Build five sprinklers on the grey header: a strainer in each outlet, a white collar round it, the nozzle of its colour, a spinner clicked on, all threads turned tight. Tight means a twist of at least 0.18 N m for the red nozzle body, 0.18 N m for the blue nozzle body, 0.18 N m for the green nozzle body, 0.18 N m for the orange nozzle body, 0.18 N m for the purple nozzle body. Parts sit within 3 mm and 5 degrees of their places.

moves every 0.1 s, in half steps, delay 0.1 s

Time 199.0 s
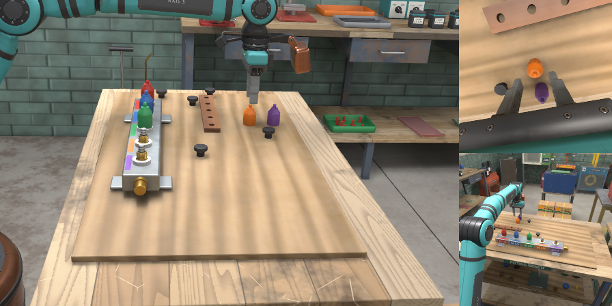C524 R521614596500600500490500600045

hold
hold
R496486499
R496482499
R494504499
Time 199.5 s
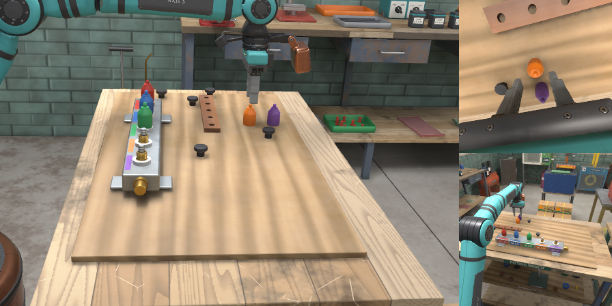C524 R521613596500600500490500600045

R496538499
R496564499
R496570499
R496560499
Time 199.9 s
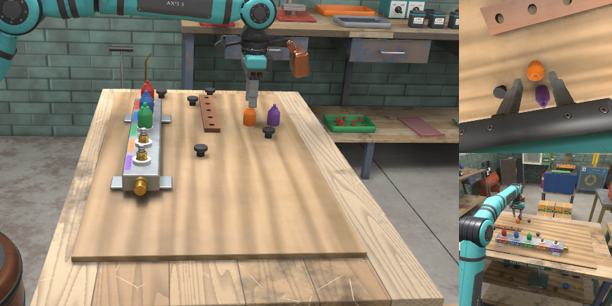C524 R520618596500600500490500600045

R498546500
R498530500
R498516500
R498506500
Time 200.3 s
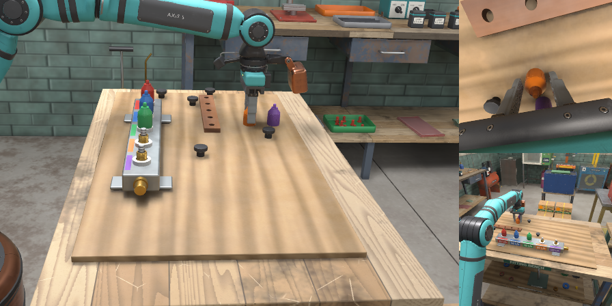C524 R520627596500600500490500600045

hold
hold
R498498498500500500479
hold
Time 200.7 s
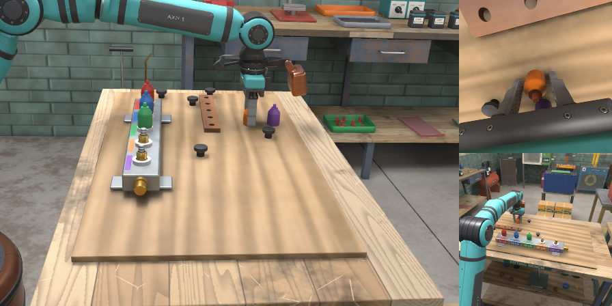C524 R520629596500600500490500600045

hold
hold
R496488497
R492474490
R478458476
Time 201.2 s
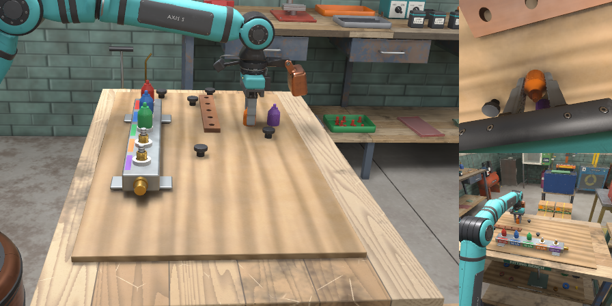C524 R520628596500600500490500600031

R460448454
R441444432
R428444416
R421450408
